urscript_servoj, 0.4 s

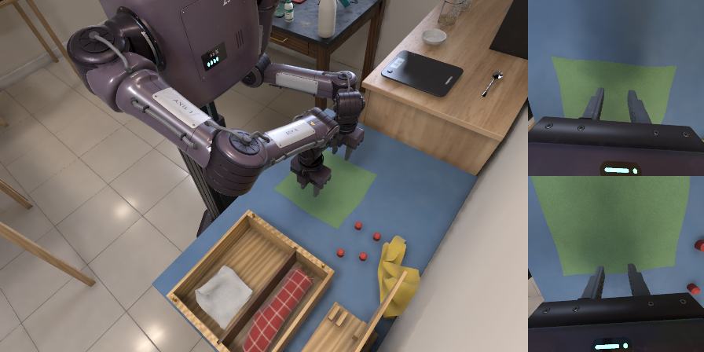R joints 72 -1 -116 85 -63 -16 86, 332 53 71, 0 0 -100, 100 0 0, 36. L joints -16 -7 17 108 -67 -92 -41, 331 227 73, 0 0 -100, 100 1 0, 37. Torso joints 866. Base. Camera 648 -397 901, -45 39 -80, 75 65 -10
servoj([1.2499, -0.0145, -2.0265, 1.4883, -1.0983, -0.2842, 1.5090]) # right
rq_move(170) # right
servoj([-0.2760, -0.1280, 0.3030, 1.8913, -1.1774, -1.6048, -0.7144]) # left
rq_move(170) # left
set_torso([0.866])
set_base([0.000, 0.000, 0.0000])

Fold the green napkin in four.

servoj([1.1914, -0.0516, -2.0938, 1.3755, -1.0126, -0.2795, 1.4488]) # right
servoj([-0.2924, 0.1012, 0.1240, 1.7835, -1.0739, -1.4174, -0.5864]) # left
set_base([0.000, 0.000, 0.0003])
